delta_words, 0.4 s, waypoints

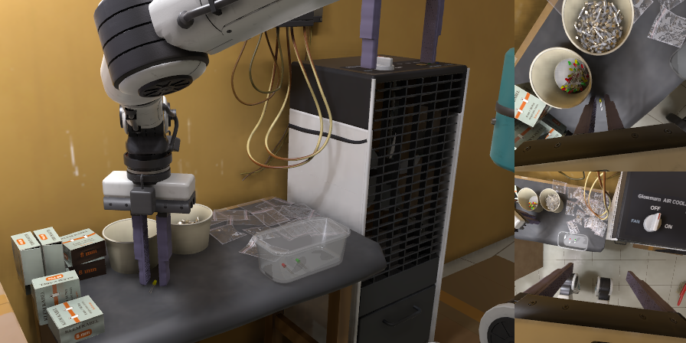R 228 98 866, 0 100 0, 82 0 57, 128. L -159 426 749, 0 100 0, 100 0 -10, 20. Camera 441, 0 32 95, 100 -1 0

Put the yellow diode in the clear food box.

R right 1 up 1 L down 2 tipaway 0 close 20
